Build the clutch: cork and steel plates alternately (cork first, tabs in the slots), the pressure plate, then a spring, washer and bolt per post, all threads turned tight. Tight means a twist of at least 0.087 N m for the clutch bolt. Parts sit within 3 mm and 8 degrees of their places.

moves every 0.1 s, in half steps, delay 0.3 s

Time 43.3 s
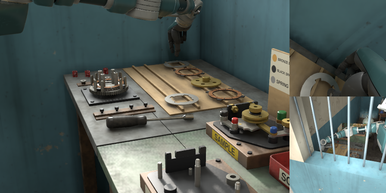C519 R527586636498600507474493596018t515524624i515570625m507544574r490540566l479539560e498527540

hold
hold
R496498501
hold
R494500503
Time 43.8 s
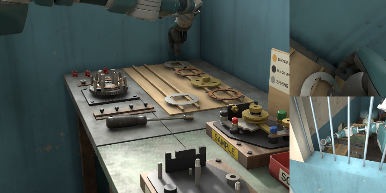C519 R527586636498600507474493596018t515524624i515570625m507544574r490540566l479539560e498527540

R492514512
R490530522499502501500
R490540522
R492540515
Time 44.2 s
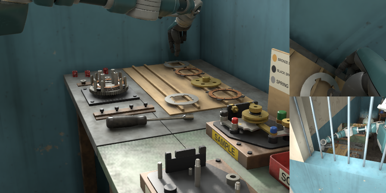C519 R526587637498600507474493596018t515524624i515570625m507544574r490540566l479539560e497528541

R494532505
R496518501
R496508498
hold
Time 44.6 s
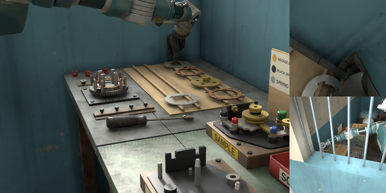C519 R525596641497600506474493596018t515524624i515570625m507544574r490540566l479539560e493532548

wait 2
R497504500
R497508500
R496510501
R497498500t499499501
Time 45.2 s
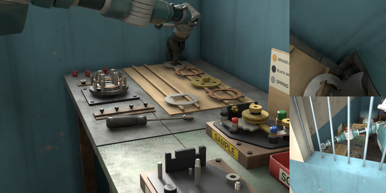C519 R525597641498600506475493596018t515524624i515570625m507544574r490540566l479539560e492532548

R496498498
hold
R496500498
hold
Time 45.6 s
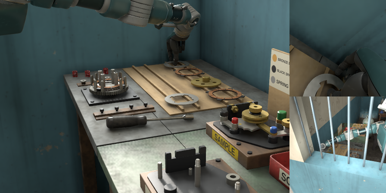C519 R525597641498600506474494596019t515524624i515570625m507544574r490540566l479539560e492532549

hold
Rt500507500i500495500
hold
Ri500495500
Rt500506499i500495500
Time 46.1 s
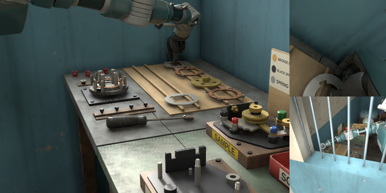C519 R525596641498600506475493596018t515524625i515570625m507544574r490540566l479539560e492532548

Rt500506499i500495500
Rt500506500i501494500
Rt500502499i500497499
Rt501509497i501491497m500500499r500500499l500500498
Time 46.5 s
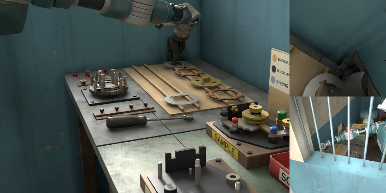C519 R525597641498600506475493596008t515531625i515564626m507544574r490540566l479539560e492532548

Rt501515494i502485494m500500497r500500497l500500497
Rt502518494i503483494
Rm500500497r500500497l501500497
Rm500500497r500500497
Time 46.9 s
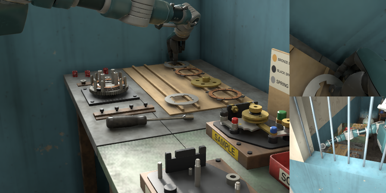C519 R525597641498600506475493596005t515532624i515561625m507544572r490540564l479539558e492532548

Rm500500497l501501498
Rm500500497r500500497l500500498
hold
R496494498m500500497r500501497l500500498
R494484500
R493466495
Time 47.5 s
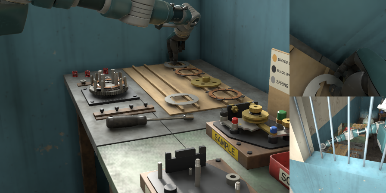C519 R525597641498600506475493596005t515533624i516561625m507544568r490540560l479540554e492532548

R485448484m500500497r499501498l500501499
R472444466
R456456445
R442472429m500501499r500502499l500501499e535480396
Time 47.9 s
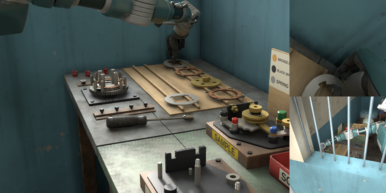C519 R525592640498600506475493596005t515532624i516561625m507544565r490541558l479540553e496530543

R435476421501498501500e528478397
R431474420e520476399
R431476420e511478401
R431474420501500501500e505478407
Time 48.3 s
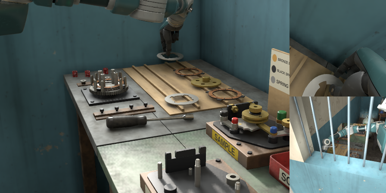C519 R515584628498600507475493596006t515532624i516561625m507545562r490542556l478541551e503525521

R431474420e499480409
R431476420e495482416
R432476418501498501500e489484416
R432478418e485482417
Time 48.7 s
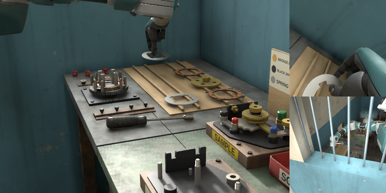C519 R501578610498600508475491596006t515532624i516561625m507545562r490543556l478542551e505520501

R432482418
R431486420
R432492418
R432498418
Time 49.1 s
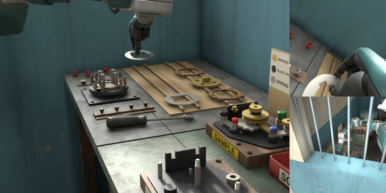C519 R487574592497599510474490596006t515532624i516561625m507545562r490543556l478542551e502516482

R434502420
R441506432
R460518455
R478526479500500503500
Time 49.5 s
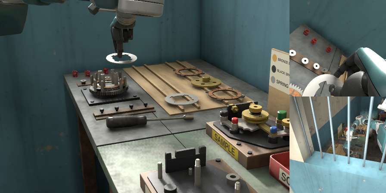C519 R473572575497599510474490596006t515532624i516561625m507545562r490543556l478542551e494515466

hold
R497504500
hold
hold
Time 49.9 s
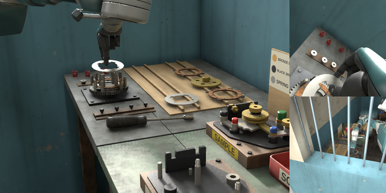C519 R466576566496599510474489596006t515532624i516561625m507545562r490543556l478542551e490517460

R496506501499500496500
R497510503500500492500
R497512503
R496512501500502497500t503517494i502485495
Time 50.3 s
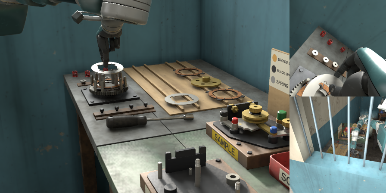C519 R466576566496599510474490596006t515532624i516561625m507545562r490543556l478542551e490517460

R497512500
R497512500e499500499
R499514501e500500500
R497512503e501500501
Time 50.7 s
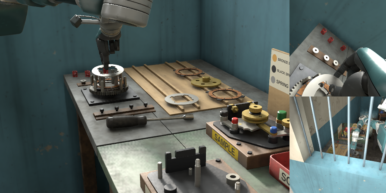C519 R466579566500599510475490596006t516533624i515561625m507545562r490543556l478542551e490518460

hold
hold
hold
R497488500
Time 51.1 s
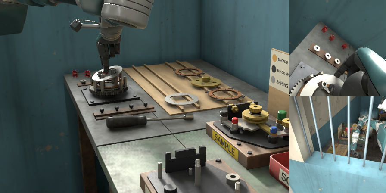C519 R466582566500600510475490596006t516533624i515561625m507545562r490543556l478542551e491518461

R497478500
R496474501
R497474503
R500476506
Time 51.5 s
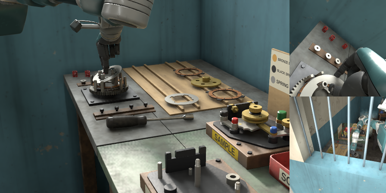C519 R466580566500599510475490596006t516533624i515561625m507545562r490543556l478542551e491518460

R502482509t499507498i501492497
R500490508
R498496504t498495503i499503503m499498512r500497510l501497509
Rt498497503
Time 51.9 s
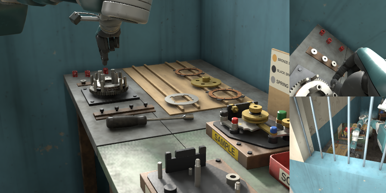C519 R466575567500599510475490596000t517542621i517553623m507545562r490543556l478542551e491516461

Rt499498502i500501502
Rt499503501i500496500
R499494501t500495500i500504500
R504478504t500489500i499511499
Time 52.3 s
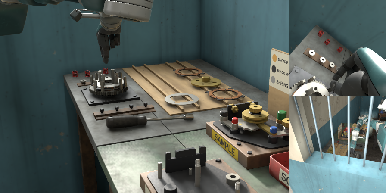C519 R467574567500600510475490596000t515539624i516556626m506543573r490540565l479538559e491516461

R518472514t500488500
R546486531i499508500
R570506545500498500500t500497500
R584514551501498501500
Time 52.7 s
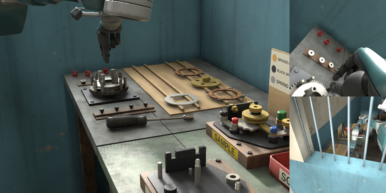C519 R468571568500599510475490596004t515533624i516560625m506543574r490540566l479538560e492514462

R586516551
R586514551503498500500e523506549
R585514553
R585512553501498501500
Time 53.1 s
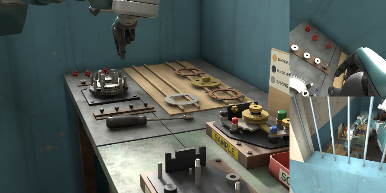C519 R484573577499599510474490596011t515528624i515565625m506543574r490540566l479538560e497516471

R585512553501498501500
R586512551503498500500
R586512551e515518567
R586512551503500500500e513518574
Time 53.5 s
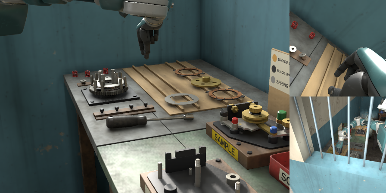C519 R503576588497599511472488595011t515528624i515565625m506543574r490540566l479539560e501519483

R585512553e510520580
R580518547500500500500e505524584
R569522541e501522582
R544528525501500499500
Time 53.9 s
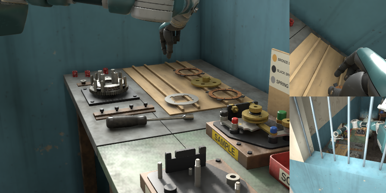C519 R522579600496599513471486595011t515528624i515565625m506543574r490540566l479539560e504523499

R519528512
R505518503
hold
R497498500499500499500
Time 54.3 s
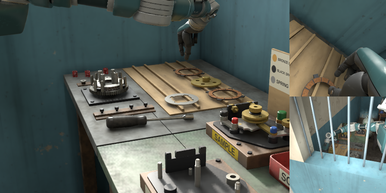C519 R534584607495599513471486595011t515528624i515565625m506543574r490540566l479539560e504528511

hold
R497502505
R493516519500504500500
R490530528500506500500
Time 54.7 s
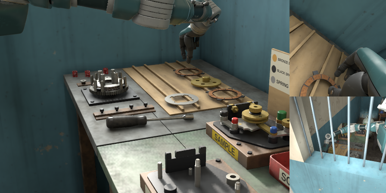C519 R535586607496599513471486595011t515528624i515565625m506543574r490540566l479539560e504528511

R492540524
R493540517499502499500
R495528507
R496516501501502499500
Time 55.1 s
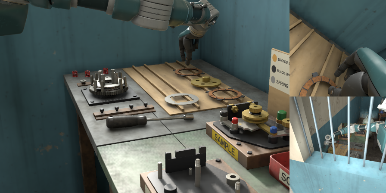C519 R534590611496599513473486595011t515528624i515565625m506543574r490540566l479539560e503531515

R497506500
R497500500500500500500
hold
hold
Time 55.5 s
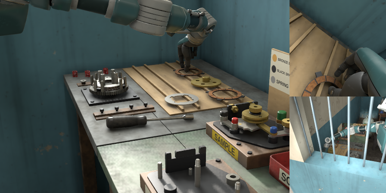C519 R534596613497599513474486596011t515528624i515565625m506543574r490540566l479539560e502534517

R497500500
R497504500
R497506500
R497498500
hold
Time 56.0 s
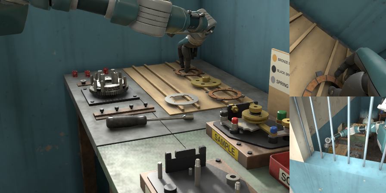C519 R534596612496599513474486596011t515528624i515565625m506543574r490540566l479539560e502534517

hold
hold
hold
hold
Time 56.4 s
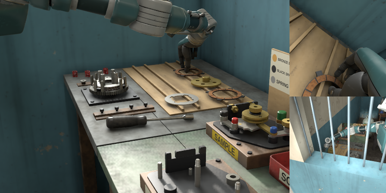C519 R534596612496599513474486596011t515528624i515565625m506543574r490540566l479539560e502534517

Rt500501500i500499500
Rt500506500i500495500
hold
Rt500505500i500495500
Rt500504500i501494500
Rt500504500i501494500
Rt500501499i500498499
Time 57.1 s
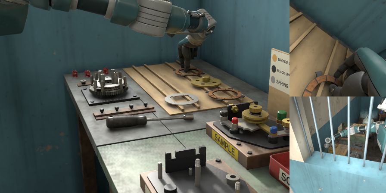C519 R534596612496599513474486596004t515534624i515561626m506543574r490540566l479539560e502534517

Rt501506498i501494497m500500499r500500499l500501499
Rt501511496i502489496m500500497r500500497l501500497
R496500501t501513496i502488496
Rm500500497r500500497l501500497
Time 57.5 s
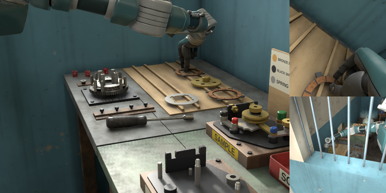C519 R534596612496599513474486596002t515534624i516559625m506543574r490540566l479539560e502534517

Rm500500497r500500497l501500497
Rm500500497
Rm500500497r500500497l500500498
Rm500500497r500501497l500500498
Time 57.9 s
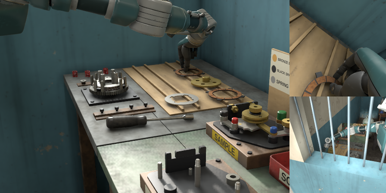C519 R534596612496599513474486596001t515535624i516558625m506544570r490540562l479539556e502534517

R497498500
R497492500t502513496m500500497r500501498l500501498
R497480500
R490462495m500500497r499501498
R481446488
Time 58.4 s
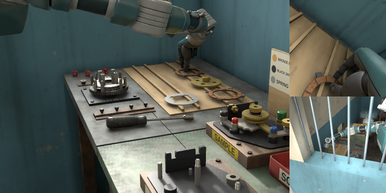C519 R534596612496599513474486596001t515535624i516558625m506544567r490541558l479539553e502534517

R459444475m500501498r500501499l500501499
R433456458e507470424
R417466446e502472412
R412470444500498500500r499502499l500501499e496472415
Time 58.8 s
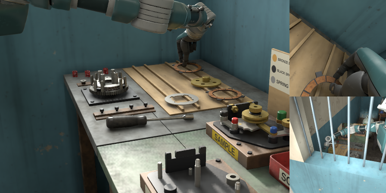C519 R531588611497599513474486596001t515535624i516558625m506544564r490541557l479540552e503529509

R411470446
R411470446
R412470444500498503500
R412470444
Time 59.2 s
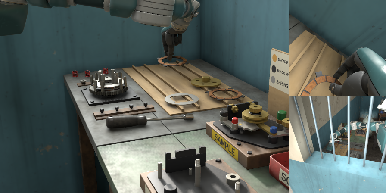C519 R514580600497599514474486595001t516535624i516558625m506545563r490543556l478541551e503522491

R411474446e481476437
R410480444500498500500
R410486444
R410492444
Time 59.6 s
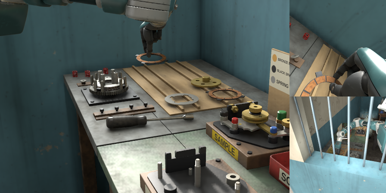C519 R496574587496599514473486595001t516535624i516558625m506545563r489543555l478542551e499518477

R412498444
R415504447
R433512458
R457524476
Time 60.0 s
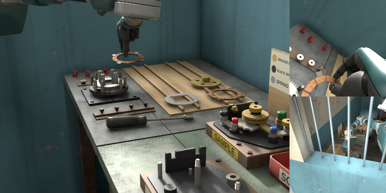C519 R477571575497599514472486595001t516535624i516558625m506545563r489543555l478542551e493516464

R482522492
R493512498
hold
hold
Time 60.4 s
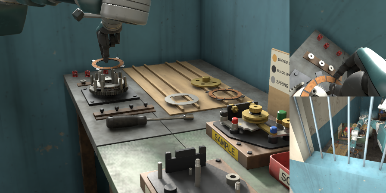C519 R465575567496599514472486595001t516535624i516558625m506545563r489543555l478542551e490518459

R496500501500498500500
R499510501
R500520503496498498500
R499524501495498497500e508498512
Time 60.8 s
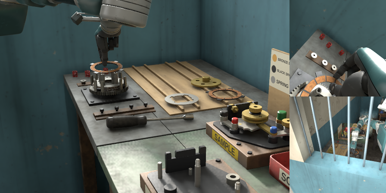C519 R465576567496599514472486595001t516535624i516558625m506545563r489543555l478542551e490518459

R497526503496496498500e508500515
R497526503496496498500e505508509
R497526500e501512507
R497524500
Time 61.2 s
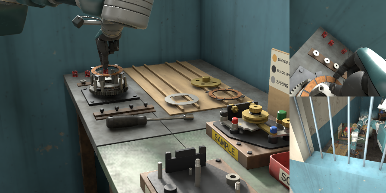C519 R465580567497599511470488595001t516535624i516558625m506545563r489543555l478542551e491518462

R497522503
R496514501
hold
hold
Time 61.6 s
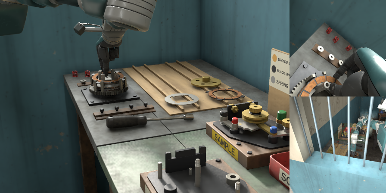C519 R465586567497599510469490594001t516535624i516558625m506545563r489543555l478542551e492521463

Rt501509497i501491497
Rt500503499i500497499
Rt500499500i500501500
Rt500499500i500502500
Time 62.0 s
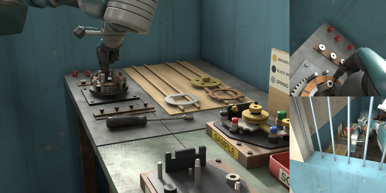C519 R465587567497599510469490595001t516535624i516558625m506545563r489543555l478542551e492521463

Rt500499500i500502500
Rt500498500i500502500
Rt500495500i499505500m500500502r500499501l500499501
Rt500491500i499509500r501497503
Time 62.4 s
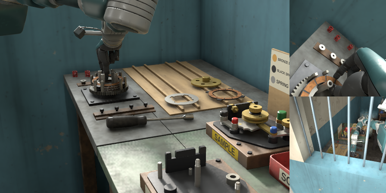C519 R465587567497599510469490595004t515533624i516560625m506545563r489543555l478542551e492521463

Rm500499507r500498506l500499504
Rm500497506r500499504l501498505
Ri500502500m500499507r500501505l501499506
Rm500500505r500499505
